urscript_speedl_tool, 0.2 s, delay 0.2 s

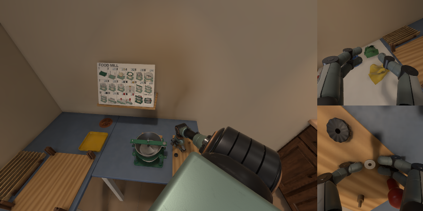R 158 888 526, 0 100 0, -61 0 79, 27, tips 0 -23 129, 12 21 130, -12 22 130. L -584 532 -57, -91 34 23, 36 39 85, 32, tips 0 25 145, 12 -24 147, -12 -24 147. Base. Head -48 40. Camera 896, 0 64 77, 100 0 0

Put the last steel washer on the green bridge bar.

speedl(in_tool([0.000, 0.000, 0.000, 0.00, 0.00, 0.00]), a=5) # right
rq_move(209) # right
set_thumb([0.000, 0.025, 0.002]) # right
set_index([0.000, -0.021, -0.001]) # right
set_middle([0.000, -0.022, -0.003]) # right
speedl(in_tool([0.000, 0.000, 0.000, 0.00, 0.00, 0.00]), a=5) # left
rq_move(189) # left
set_thumb([0.000, 0.000, 0.000]) # left
set_index([0.000, 0.000, 0.000]) # left
set_middle([0.000, 0.000, 0.000]) # left
set_base([0.000, 0.000, 0.00])
set_head([0.00, 0.00])
